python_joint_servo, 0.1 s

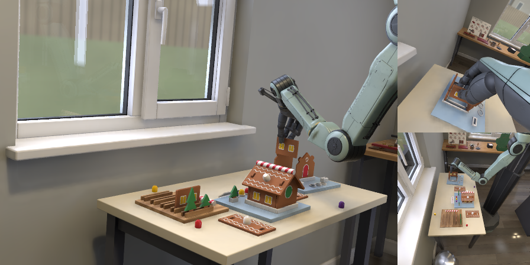R joints 51 20 102 -39 -100 74, 348 -525 175, 15 -21 -97, -70 -71 5, 1, tips 19 45 149, 31 65 150, 8 66 150, -13 51 67. Torso joints 688. Base. Camera 524 1464 501, 8 -98 -17, -99 -9 8
arm.servo_j([0.886, 0.352, 1.786, -0.672, -1.739, 1.287])
arm.gripper.move(0.001)
arm.move_thumb(0.019, 0.045, 0.149)
arm.move_index(0.031, 0.065, 0.150)
arm.move_middle(0.008, 0.066, 0.150)
arm.move_ring(-0.013, 0.051, 0.067)
torso.move(0.688)
base.move(0.000, 0.000, 0.000)

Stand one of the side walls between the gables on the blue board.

arm.servo_j([0.896, 0.353, 1.775, -0.675, -1.723, 1.290])
arm.gripper.move(0.000)
arm.move_thumb(0.021, 0.061, 0.143)
arm.move_index(0.029, 0.056, 0.147)
arm.move_middle(0.007, 0.059, 0.147)
